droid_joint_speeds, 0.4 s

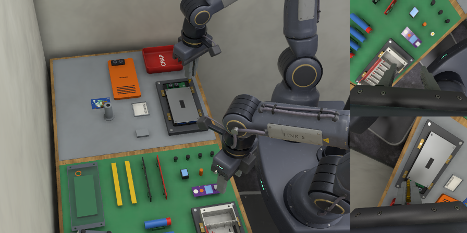R joints 3 8 12 112 -23 66 -110, 373 -220 90, 0 0 -100, 76 65 0, 7. L joints -27 -2 -6 119 -20 72 -14, 311 178 121, 0 0 -100, -68 -73 0, 54. Torso joints 398. Base. Camera 512 827 1069, -7 -67 -74, -100 5 4

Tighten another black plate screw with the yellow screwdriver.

[-0.15, 0.01, -0.17, -0.01, 0.02, -0.01, 2.19, 0.96, 0.00, 0.00, 0.00, 0.00, 0.00, 0.00, 0.00, 0.51, 0.000, 0.000, 0.000, 0.000]
